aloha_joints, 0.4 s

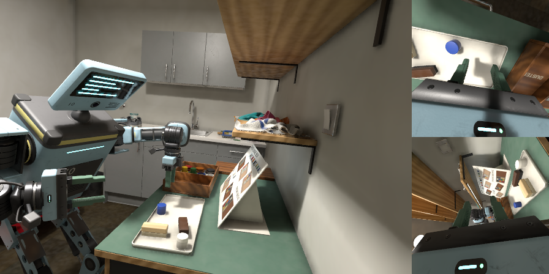R joints 108 85 -81 128 18 11 -23, 506 -230 1012, 60 80 1, 1 0 -100, 44. L joints 130 39 -86 109 -82 97 -94, 484 161 908, -1 1 -100, -26 96 1, 51. Torso joints 311. Base. Camera 959 -644 1259, -37 92 -15, 92 39 9
[2.269, 0.676, -1.500, 1.895, -1.429, 1.689, -1.646, 0.46, 1.885, 1.491, -1.410, 2.234, 0.318, 0.194, -0.407, 0.40, 0.311, 0.000, 0.000, 0.000]

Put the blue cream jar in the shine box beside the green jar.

[2.252, 0.472, -1.532, 1.761, -1.459, 1.647, -1.624, 0.46, 1.893, 1.492, -1.413, 2.235, 0.308, 0.193, -0.393, 0.40, 0.310, 0.000, 0.000, 0.000]
